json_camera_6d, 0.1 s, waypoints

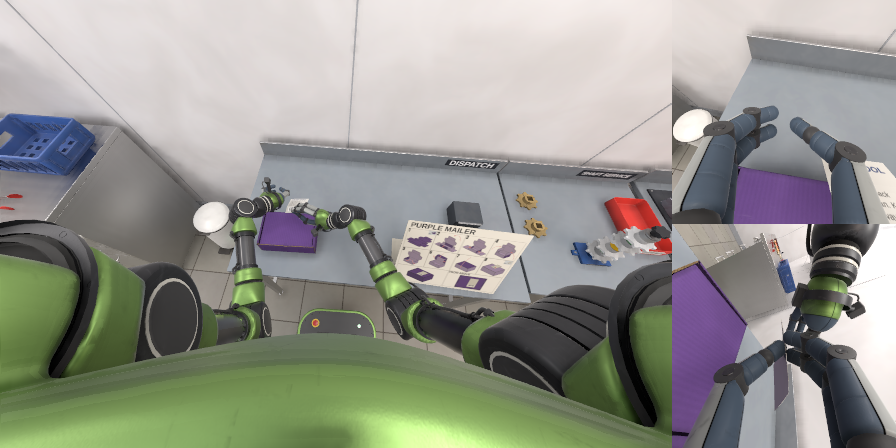R -152 -48 868, -92 -30 25, 2 -66 -75, 0, tips 0 -6 145, 12 8 146, -12 7 147. L -242 -142 924, -5 -47 88, 100 -1 5, 13, tips 0 15 145, 12 -14 146, -12 -15 146. Base. Camera 962, 0 -44 -90
{"right": {"position": [-0.152, -0.048, 0.868], "rotation": [-0.391, 0.687, -0.612, 0.017, -0.660, -0.751], "gripper": 0.000, "thumb": [0.000, -0.006, 0.145], "index": [0.012, 0.008, 0.146], "middle": [-0.012, 0.007, 0.147]}, "left": {"position": [-0.242, -0.142, 0.924], "rotation": [0.017, -0.884, -0.467, 0.998, -0.009, 0.054], "gripper": 0.013, "thumb": [0.000, 0.015, 0.145], "index": [0.012, -0.014, 0.146], "middle": [-0.012, -0.015, 0.146]}, "base": [0.000, 0.000, 0.000]}

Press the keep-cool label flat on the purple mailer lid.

{"right": {"position": [-0.177, -0.011, 0.872], "rotation": [-0.389, 0.686, -0.615, 0.016, -0.662, -0.749], "gripper": 0.001, "thumb": [0.000, 0.002, 0.141], "index": [0.012, 0.001, 0.142], "middle": [-0.012, 0.001, 0.144]}, "left": {"position": [-0.239, -0.122, 0.929], "rotation": [-0.136, -0.963, -0.234, 0.990, -0.139, -0.003], "gripper": 0.014, "thumb": [0.000, 0.016, 0.145], "index": [0.012, -0.015, 0.146], "middle": [-0.012, -0.015, 0.146]}, "base": [0.000, 0.000, 0.000]}
